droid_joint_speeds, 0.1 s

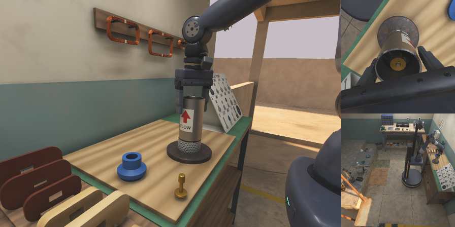R joints 0 23 96 0 61 30, 455 3 163, 0 0 -100, 49 87 0, 83. Torso joints 492. Base. Camera 237 497 281, 50 -83 -25, -85 -52 4

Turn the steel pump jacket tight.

[0.06, -0.01, -0.01, 0.10, 0.04, -2.01, 0.25, 0.000, 0.000, 0.000, 0.00]
